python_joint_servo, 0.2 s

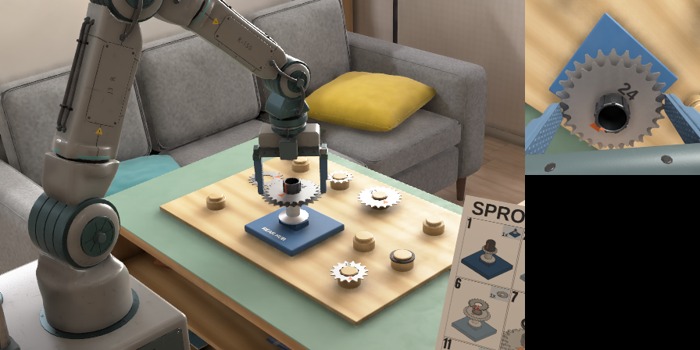R joints -9 19 -14 114 7 47 -54, 501 -19 111, 1 1 -100, 71 -70 0, 108. Torso joints 530. Base. Camera -430 -1121 850, 55 71 -44, 77 -64 -6
arm.servo_j([-0.165, 0.340, -0.251, 1.996, 0.122, 0.815, -0.945])
arm.gripper.move(0.108)
torso.move(0.530)
base.move(0.000, 0.000, 0.000)

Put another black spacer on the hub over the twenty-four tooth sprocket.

arm.servo_j([-0.171, 0.332, -0.252, 1.990, 0.118, 0.828, -0.936])
